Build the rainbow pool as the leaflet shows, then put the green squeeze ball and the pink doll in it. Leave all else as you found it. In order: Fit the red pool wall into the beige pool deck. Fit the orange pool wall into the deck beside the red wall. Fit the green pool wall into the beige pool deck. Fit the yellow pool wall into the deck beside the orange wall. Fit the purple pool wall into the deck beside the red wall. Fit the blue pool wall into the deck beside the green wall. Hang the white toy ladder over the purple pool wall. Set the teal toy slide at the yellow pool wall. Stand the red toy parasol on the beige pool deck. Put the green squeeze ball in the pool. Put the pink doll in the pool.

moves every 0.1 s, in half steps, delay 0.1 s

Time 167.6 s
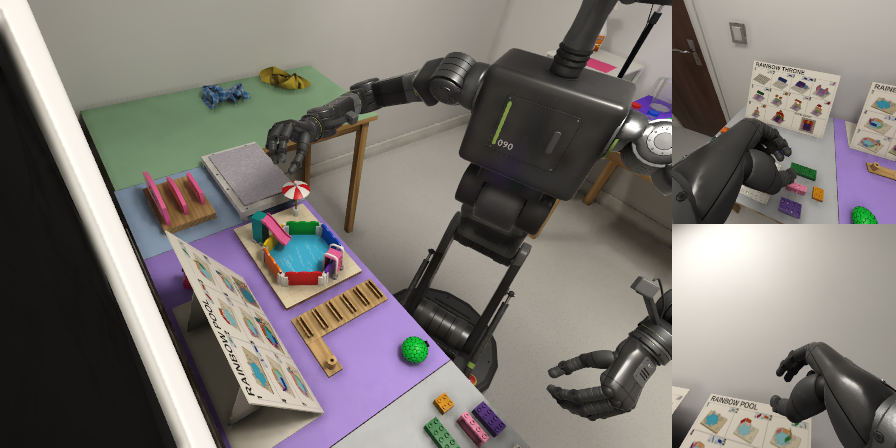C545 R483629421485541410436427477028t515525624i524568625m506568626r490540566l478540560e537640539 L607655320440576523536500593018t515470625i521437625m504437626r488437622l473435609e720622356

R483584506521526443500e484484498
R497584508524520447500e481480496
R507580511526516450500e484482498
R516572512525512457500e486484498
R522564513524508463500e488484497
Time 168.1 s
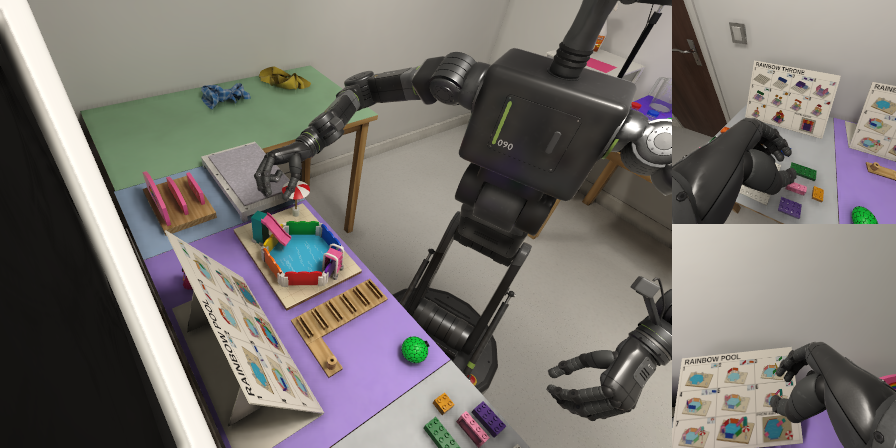C545 R481651424494564423406470483028t515525624i524568625m506568626r490540566l478540560e533636539 L607655320440576523536500593018t515470625i521437625m504437626r488437622l473435609e720622356

R524556515522506467500e488484497
R524546513521504471500e490488499
R522536511515502478500e492490499
R515522508510502487500e494492499
R509512505507500493500e496496499
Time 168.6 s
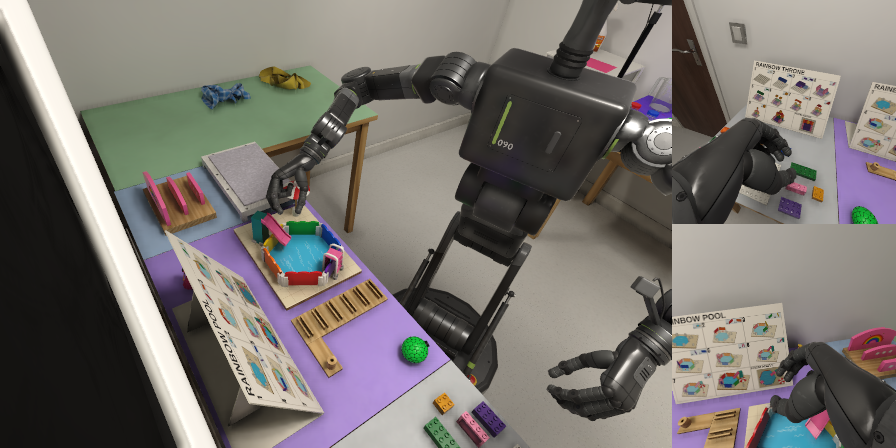C545 R487664428508575435401498485028t515525624i524568625m506568626r490540566l478540560e531634538 L607655320440576523536500593018t515470625i521437625m504437626r488437622l473435609e720622356

hold
hold
hold
Rt500499500i500503501m501501500
Rt500490501i499512502m500507501r500499505l501499501
Rt500477502i498524502m500520502r499502529l502496515
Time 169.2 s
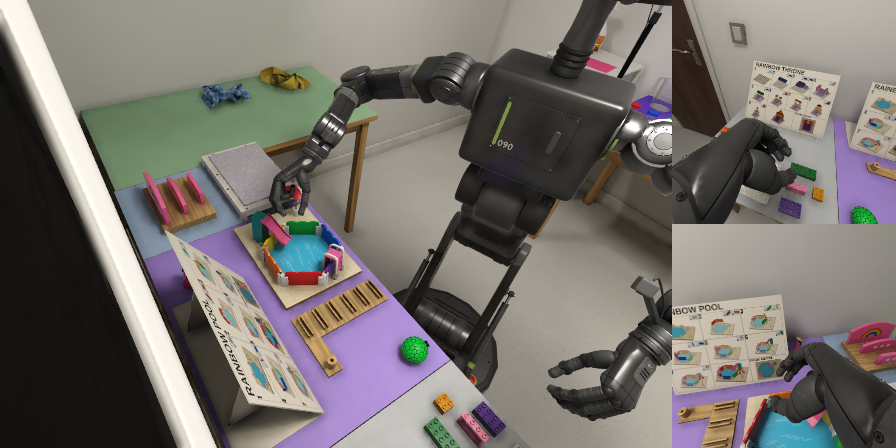C545 R488666428510577437401500484030t515525625i524570626m506569626r490540566l478539560e531633538 L607655320440576523536500593018t515470625i521437625m504437626r488437622l473435609e720622355

Rt500468499i497532498m498529501r497530552l499512540
Rt500472497i498523497m498529499r496558549l493545546
Ri499514497m498520498r498558527l492566526
Rm499510498r500536505l492554503
Rr501518498l499523495
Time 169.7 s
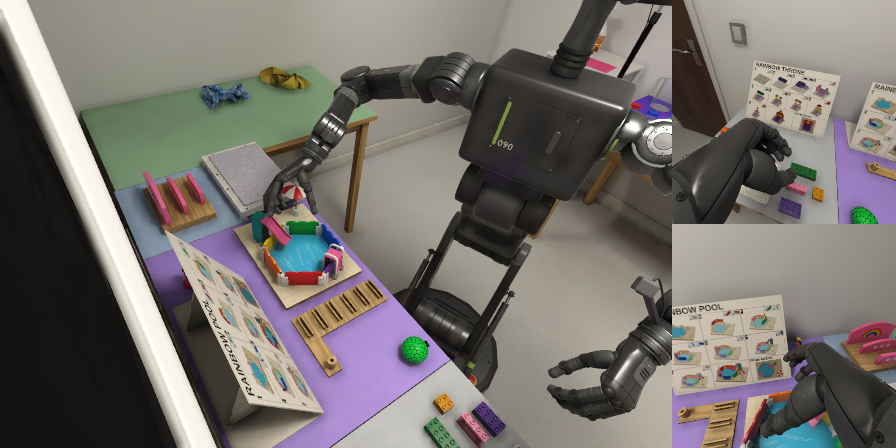C545 R488666428510577436401500484096t515489623i522604625m504604626r487594623l473589608e531633538 L607655320440576523536500593018t515470625i521437625m504437626r488437622l473435609e720622355

Rl501506498
Ri499498501r500503499l501503498
R511504491t500506501i499492501m500494500r500493500l500499501
R530512478502502500500t500511501i500492501m500488500r500489500l500495502
R550522464t500508501i500492500r500495500l500495502
